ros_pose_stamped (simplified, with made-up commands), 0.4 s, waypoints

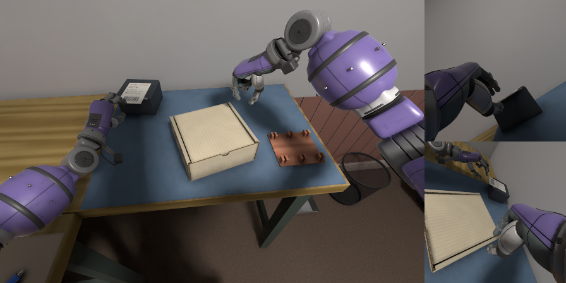R 542 -163 165, 4 -3 -100, 61 79 0, 13, tips 15 27 124, 15 66 125, 7 43 74, -10 40 66. L 630 218 97, 85 -18 -50, -49 11 -87, 25, tips 15 -27 124, 23 -67 125, 6 -67 125, -10 -40 66. Base. Camera 99 -11 494, 66 -9 -75, -13 -99 0
right_pose: {position: {x: 0.5418, y: -0.1632, z: 0.1651}, orientation: {x: 0.323, y: 0.946, z: -0.007, w: 0.026}}
right_gripper: {position: 0.0132}
right_thumb: {thumb_x: 0.0149, thumb_y: 0.0266, thumb_z: 0.1240}
right_index: {index_x: 0.0151, index_y: 0.0662, index_z: 0.1255}
right_middle: {middle_x: 0.0066, middle_y: 0.0435, middle_z: 0.0743}
right_ring: {ring_x: -0.0097, ring_y: 0.0403, ring_z: 0.0663}
left_pose: {position: {x: 0.6304, y: 0.2176, z: 0.0971}, orientation: {x: -0.542, y: 0.674, z: -0.390, w: 0.315}}
left_gripper: {position: 0.0251}
left_thumb: {thumb_x: 0.0153, thumb_y: -0.0267, thumb_z: 0.1241}
left_index: {index_x: 0.0235, index_y: -0.0670, index_z: 0.1254}
left_middle: {middle_x: 0.0064, middle_y: -0.0667, middle_z: 0.1252}
left_ring: {ring_x: -0.0098, ring_y: -0.0405, ring_z: 0.0663}
base: {forward: 0.0000, left: 0.0000, turn_left: 0.000}

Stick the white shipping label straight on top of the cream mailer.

right_pose: {position: {x: 0.5419, y: -0.1630, z: 0.1650}, orientation: {x: 0.323, y: 0.946, z: -0.007, w: 0.025}}
right_gripper: {position: 0.0133}
right_thumb: {thumb_x: 0.0150, thumb_y: 0.0264, thumb_z: 0.1241}
right_index: {index_x: 0.0145, index_y: 0.0663, index_z: 0.1253}
right_middle: {middle_x: 0.0064, middle_y: 0.0434, middle_z: 0.0750}
right_ring: {ring_x: -0.0097, ring_y: 0.0404, ring_z: 0.0663}
left_pose: {position: {x: 0.6783, y: 0.2053, z: 0.0911}, orientation: {x: -0.546, y: 0.672, z: -0.388, w: 0.317}}
left_gripper: {position: 0.0257}
left_thumb: {thumb_x: 0.0155, thumb_y: -0.0268, thumb_z: 0.1241}
left_index: {index_x: 0.0241, index_y: -0.0668, index_z: 0.1250}
left_middle: {middle_x: 0.0064, middle_y: -0.0669, middle_z: 0.1248}
left_ring: {ring_x: -0.0098, ring_y: -0.0405, ring_z: 0.0664}
base: {forward: 0.0001, left: 0.0004, turn_left: 0.000}
